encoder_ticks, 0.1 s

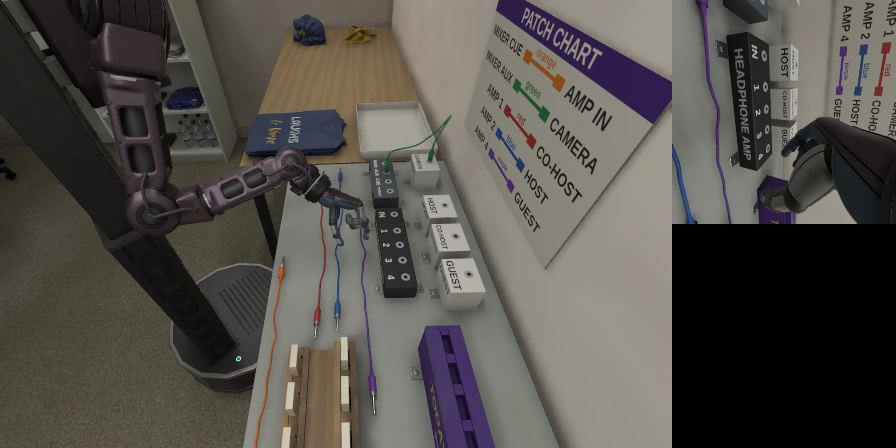R joints -26 12 28 119 -21 -65 -3, 249 -471 123, -29 -63 -72, 91 -41 -1, 28, tips 12 11 104, 12 67 105, 6 36 62, -8 34 56, -18 33 50. Torso joints 813. Base. Camera -52 -793 630, 43 54 -72, 75 -66 -4
1754,2185,2366,3406,1813,1305,2015,28,12,11,104,12,67,105,6,36,62,-8,34,56,-18,33,50,813,0,0,2048

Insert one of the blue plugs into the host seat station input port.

1709,2184,2375,3354,1756,1318,2141,28,12,11,104,12,66,106,6,36,62,-8,34,56,-18,33,49,813,0,0,2048
